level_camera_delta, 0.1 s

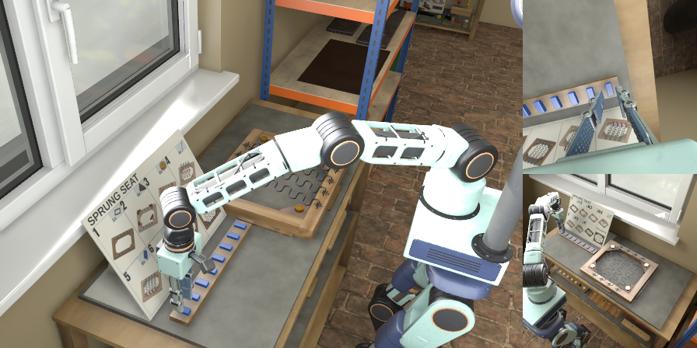R -134 989 811, 0 100 1, -38 1 -93, 28. Base. Camera 1070, 3 60 80, 100 -5 0

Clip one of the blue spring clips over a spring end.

R501504500499501500500 B500500500
